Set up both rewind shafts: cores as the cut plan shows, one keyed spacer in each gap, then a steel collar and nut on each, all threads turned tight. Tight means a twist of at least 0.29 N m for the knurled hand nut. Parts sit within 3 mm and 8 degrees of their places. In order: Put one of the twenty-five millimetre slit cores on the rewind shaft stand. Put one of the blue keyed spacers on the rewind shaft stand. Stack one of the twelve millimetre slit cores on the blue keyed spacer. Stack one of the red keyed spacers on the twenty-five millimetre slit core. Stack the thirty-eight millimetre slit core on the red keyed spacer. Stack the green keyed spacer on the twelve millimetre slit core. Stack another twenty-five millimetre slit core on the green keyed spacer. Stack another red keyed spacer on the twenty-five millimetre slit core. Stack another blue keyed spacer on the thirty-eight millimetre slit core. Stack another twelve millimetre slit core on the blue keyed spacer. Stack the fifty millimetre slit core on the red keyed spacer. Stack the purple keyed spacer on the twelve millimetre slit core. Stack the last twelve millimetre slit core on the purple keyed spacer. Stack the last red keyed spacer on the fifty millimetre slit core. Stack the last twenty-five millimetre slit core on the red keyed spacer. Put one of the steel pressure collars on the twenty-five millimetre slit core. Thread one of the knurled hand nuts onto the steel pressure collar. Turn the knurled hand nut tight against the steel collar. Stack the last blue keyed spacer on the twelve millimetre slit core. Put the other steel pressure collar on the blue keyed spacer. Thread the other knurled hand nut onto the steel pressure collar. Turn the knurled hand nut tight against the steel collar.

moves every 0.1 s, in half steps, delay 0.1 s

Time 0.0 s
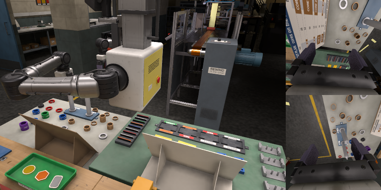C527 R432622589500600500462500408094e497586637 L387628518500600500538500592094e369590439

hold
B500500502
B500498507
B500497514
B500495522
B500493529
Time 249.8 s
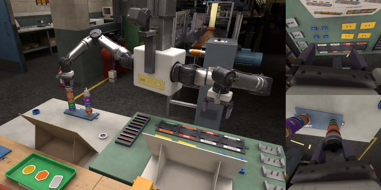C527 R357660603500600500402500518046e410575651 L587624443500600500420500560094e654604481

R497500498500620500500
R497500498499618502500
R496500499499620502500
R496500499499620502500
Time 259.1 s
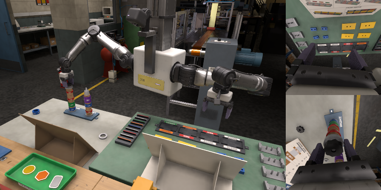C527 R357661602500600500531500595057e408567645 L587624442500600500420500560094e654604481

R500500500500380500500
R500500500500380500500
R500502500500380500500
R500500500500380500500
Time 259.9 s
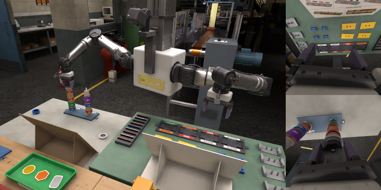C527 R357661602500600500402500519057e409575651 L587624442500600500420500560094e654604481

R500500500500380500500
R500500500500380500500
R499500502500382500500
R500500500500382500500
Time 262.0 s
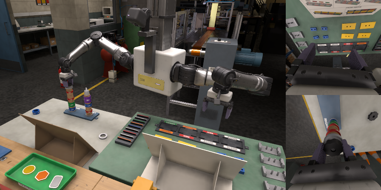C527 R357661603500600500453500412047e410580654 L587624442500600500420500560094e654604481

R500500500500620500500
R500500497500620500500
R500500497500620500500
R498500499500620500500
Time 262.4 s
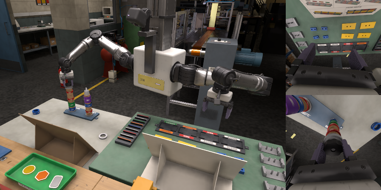C527 R357661603500600500403500476047e410577652 L587624443500600500420500560094e654604481

R498500499500618500500
R497500498500618500500e499492494
R497500498500620500500
R497500498499620502500
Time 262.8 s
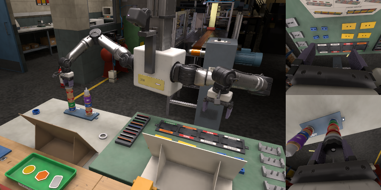C527 R357661603500600500417500556047e409574651 L587624443500600500420500560094e654604481

R497500498499620502500
R496500499499620502500
R496500499499620502500
R496500499499620502500
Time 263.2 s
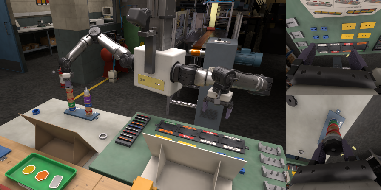C527 R357661602500600500488500599047e409571648 L587624442500600500420500560094e654604481

R496500499499620502500
R494500501500620500500
R494500501500620500500e495480479
R494500501500620500500
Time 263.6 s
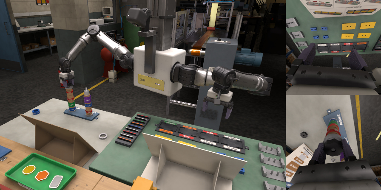C527 R357661602500600500566500575047e408566644 L587624442500600500420500560094e654604481

R496500502502620501500
R496500502502620501500
R496500502500620500500
R498500503500612500510
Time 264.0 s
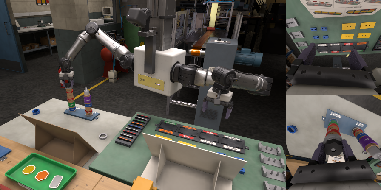C527 R357661602500600500600500500047e407561638 L587624442500600500420500560094e654604481

R498500503500572500500
R499500502500530500500
hold
hold
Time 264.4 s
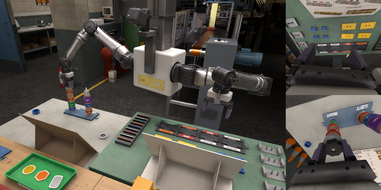C527 R357661602500600500591500458049e406557632 L587624442500600500420500560094e654604481

hold
R500500500500492500500
R500500500502452501500e502516524
R499500502502408501500
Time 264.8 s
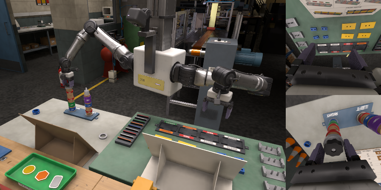C527 R357661602500600500593500462057e406557632 L587624442500600500420500560094e654604481

R500500500500386500500
R500500500500382500500
R500500500500380500500
R500502500500380500500
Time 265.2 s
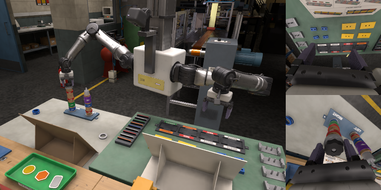C527 R356661602500600500592501540057e407563640 L587624442500600500420500560094e654604481

R500500500500380500500
R500500500502382501500
R500500500502382501500
R500502500500380500500
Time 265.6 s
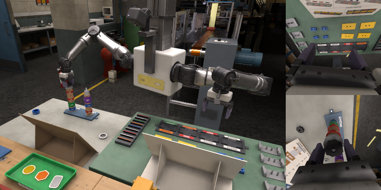C527 R356661602500600500531500595057e408568646 L587624442500600500420500560094e654604481

R500500500500380500500
R500500500500380500500
R500500500500382500500
R500500500500382500500
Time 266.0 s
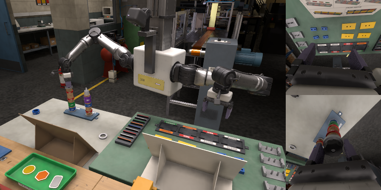C527 R357661602500600500449500586057e409572649 L587624442500600500420500560094e654604481

R500500500500380500500
R500500500500380500500
R500500500500380500500
R500500500500380500500
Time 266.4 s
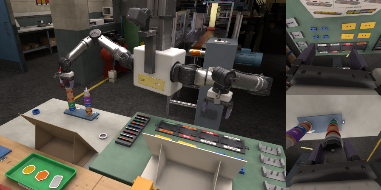C527 R357661602500600500402500519057e409576651 L587624442500600500420500560094e654604481

R500500500500382500500
R500500500500382500500
R500500500500380500500
R500502500500380500500
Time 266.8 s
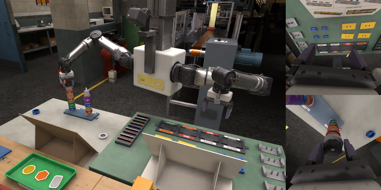C527 R357661602500600500420500439057e410578653 L587624442500600500420500560094e654604481

R500500500500380500500
R500500500500380500500
R500500500500382500500e502512507
R500500500500390500477
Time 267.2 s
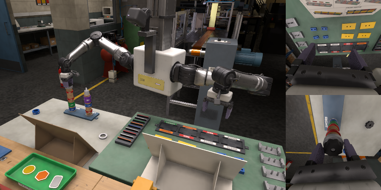C527 R357661602500600500493500400057e410580654 L587624442500600500420500560094e654604481

R500500500500428500500
R500500500500470500500
hold
hold
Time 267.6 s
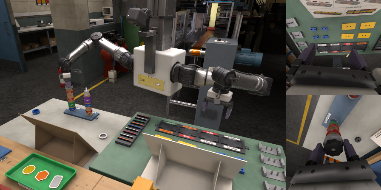C527 R357661602500600500535500406052e410581654 L587624442500600500420500560094e654604481

hold
hold
hold
R500500500500544500500
R500500500500588500500
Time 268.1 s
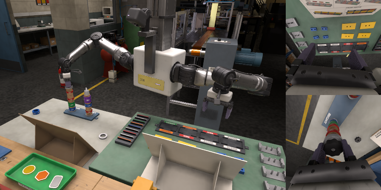C527 R357661602500600500533500406047e410581654 L587624442500600500420500560094e654604481

R500500500500612500500
R500500500500614500500
R500500500500614500500e500496497
R500500500500612500500
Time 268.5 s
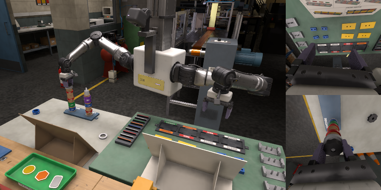C527 R357661603500600500457500410047e410580653 L587624442500600500420500560094e654604481

R500500500500612500500
R498500499500614500500
R500500497500614500500
R498500499500614500500
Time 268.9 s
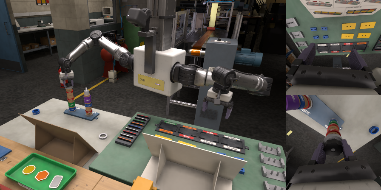C527 R357661603500600500405500467047e410578653 L587624443500600500420500560094e654605481

R498500499500612500500
R498500499500612500500
R497500498500614500500e496494495
R497500498500614500500
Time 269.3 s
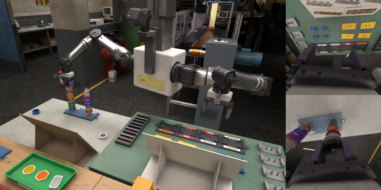C527 R357661603500600500411500545047e409575651 L587624443500600500420500560094e654605481

R497500498500614500500
R496500499500614500500
R496500499499612502500
R496500499499612502500
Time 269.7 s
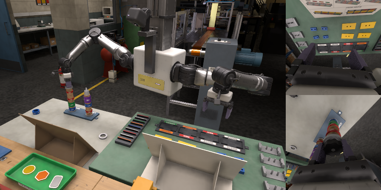C527 R357661602500600500470500595047e409573649 L587624443500600500420500560094e654604481

R496500499499614502500
R496500499499608502500
R494500501499582502500
R494500501499554502500
